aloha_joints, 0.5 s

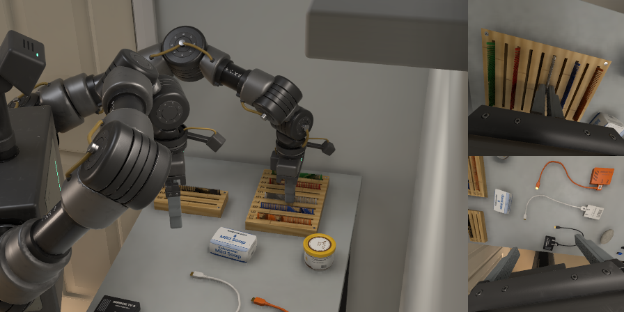R joints 141 22 -90 117 -84 50 -172, 365 -130 1139, 0 0 -100, 0 -100 0, 110. L joints 111 8 -126 65 -68 32 126, 642 171 898, 0 0 -100, -36 -93 0, 5. Torso joints 624. Base. Camera 348 -1279 1992, 9 83 -55, 99 -13 -3
[1.939, 0.144, -2.197, 1.143, -1.195, 0.564, 2.197, 0.05, 2.456, 0.384, -1.569, 2.046, -1.459, 0.880, -2.995, 1.00, 0.624, 0.000, 0.000, 0.000]

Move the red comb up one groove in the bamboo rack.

[1.959, 0.142, -2.197, 1.138, -1.210, 0.582, 2.187, 0.21, 2.456, 0.385, -1.568, 2.048, -1.458, 0.880, -2.993, 1.00, 0.624, 0.000, 0.000, 0.000]
